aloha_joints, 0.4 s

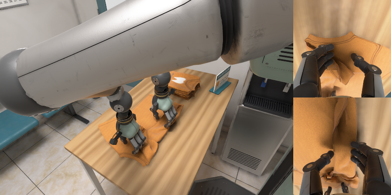R joints 80 1 -126 89 -53 -10 -3, 410 7 39, 0 0 -100, -100 -2 0, 44, tips 0 -31 144, 23 30 146, 0 30 147, -23 30 147. L joints 72 36 -113 96 -57 -18 -28, 445 197 33, 0 0 -100, 100 9 0, 44, tips 0 32 145, 23 -29 147, 0 -30 146, -23 -30 147. Torso joints 866. Base. Camera 84 481 618, 52 -60 -61, -79 -60 -8
[1.255, 0.631, -1.976, 1.671, -0.996, -0.308, -0.482, 0.35, 0.000, 0.032, 0.145, 0.023, -0.029, 0.147, 0.000, -0.030, 0.146, -0.023, -0.030, 0.147, 1.394, 0.021, -2.206, 1.557, -0.933, -0.171, -0.049, 0.35, 0.000, -0.031, 0.144, 0.023, 0.030, 0.146, 0.000, 0.030, 0.147, -0.023, 0.030, 0.147, 0.866, 0.000, 0.000, 0.000]

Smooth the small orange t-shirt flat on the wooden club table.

[1.243, 0.634, -1.982, 1.671, -0.982, -0.318, -0.487, 0.35, 0.000, 0.032, 0.145, 0.023, -0.030, 0.147, 0.000, -0.030, 0.146, -0.023, -0.030, 0.147, 1.362, 0.026, -2.186, 1.541, -0.947, -0.195, -0.067, 0.35, 0.000, -0.031, 0.144, 0.023, 0.030, 0.147, 0.000, 0.030, 0.147, -0.023, 0.030, 0.147, 0.865, 0.000, 0.000, 0.000]
